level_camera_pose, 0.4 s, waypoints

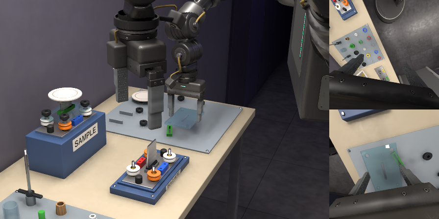R 73 658 1442, 0 100 0, -91 0 41, 83. L -40 329 748, 0 100 0, 49 0 -87, 110. Camera 728, 1 41 91, 100 -1 0
R518665610500600500409500541083 L490582437500600500549500413110

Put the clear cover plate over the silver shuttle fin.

R504653576500600500409500541073
